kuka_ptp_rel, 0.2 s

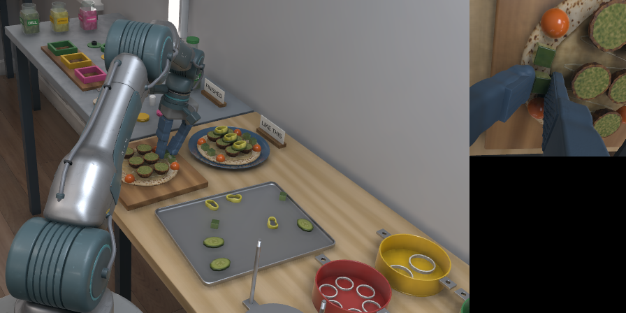R joints -27 54 65 10 69 -46, 603 342 40, -20 7 -98, -92 34 21, 15. Torso joints 167. Base. Camera -392 -594 868, 70 50 -52, 62 -78 9

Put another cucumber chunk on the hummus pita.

PTP_REL {A1 -0.04, A2 0.04, A3 -0.16, A4 -0.03, A5 0.19, A6 0.08}
GRIP(29.9)
